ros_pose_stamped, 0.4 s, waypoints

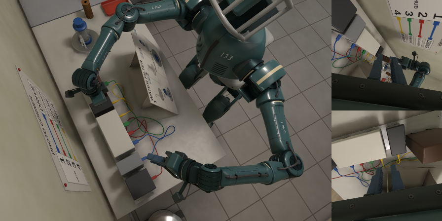R 583 -126 229, -12 2 -99, -13 -99 0, 19. L 567 206 351, 43 -72 -55, 21 -52 83, 19. Base. Camera 643 289 1134, -26 -23 -94, -80 59 7
right_pose: {position: {x: 0.5832, y: -0.1257, z: 0.2289}, orientation: {x: -0.996, y: 0.065, z: 0.060, w: 0.006}}
right_gripper: {position: 0.0185}
left_pose: {position: {x: 0.5669, y: 0.2058, z: 0.3515}, orientation: {x: 0.858, y: 0.199, z: 0.144, w: 0.450}}
left_gripper: {position: 0.0187}
base: {forward: 0.0000, left: 0.0000, turn_left: 0.000}

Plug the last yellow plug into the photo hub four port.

finished: true
